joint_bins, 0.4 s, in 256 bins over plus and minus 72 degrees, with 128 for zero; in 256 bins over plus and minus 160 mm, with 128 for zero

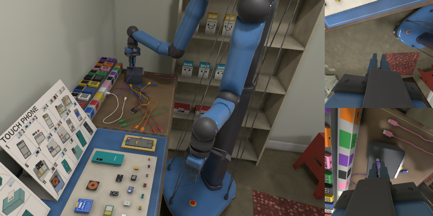R joints 47 11 93 1 -103 34, 370 -523 110, 1 1 -100, -99 -16 -1, 11. L joints 46 0 106 0 -107 -92, 324 468 113, 0 0 -100, -72 -70 0, 13. Torso joints 831. Base. Camera 649 984 792, -27 -79 -55, -96 28 8

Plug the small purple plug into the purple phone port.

139 144 104 128 136 60 0 128 128 128 128 128 128 36 128 128 128 128
